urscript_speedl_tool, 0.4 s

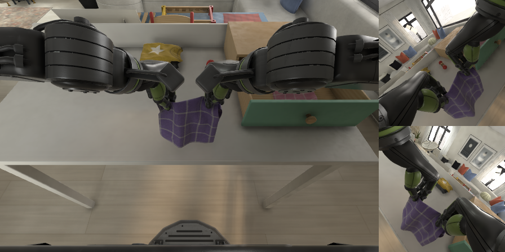R 49 302 286, -13 99 6, -35 -11 93, 0, tips 12 53 120, 21 42 122, 0 56 126, -11 42 119, -28 49 110. L -50 302 287, 13 99 6, -33 10 -94, 0, tips 16 -39 125, 22 -54 126, 4 -51 127, -13 -47 121, -28 -49 109. Base. Head 0 54. Camera 1376, 0 81 59, 100 0 0

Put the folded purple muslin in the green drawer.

speedl(in_tool([-0.002, -0.001, 0.000, 0.00, 0.00, 0.00]), a=5) # right
rq_move(255) # right
set_thumb([0.000, 0.000, 0.000]) # right
set_index([0.000, 0.000, 0.000]) # right
set_middle([0.000, 0.000, 0.000]) # right
set_ring([0.000, 0.000, 0.000]) # right
set_little([0.000, 0.000, 0.000]) # right
speedl(in_tool([0.002, -0.001, 0.000, 0.00, 0.00, 0.00]), a=5) # left
rq_move(255) # left
set_thumb([0.000, 0.000, 0.000]) # left
set_index([0.000, 0.000, 0.000]) # left
set_middle([0.000, 0.000, 0.000]) # left
set_ring([0.000, 0.000, 0.000]) # left
set_little([0.000, 0.000, 0.000]) # left
set_base([-0.001, -0.296, 0.004])
set_head([0.00, 0.00])
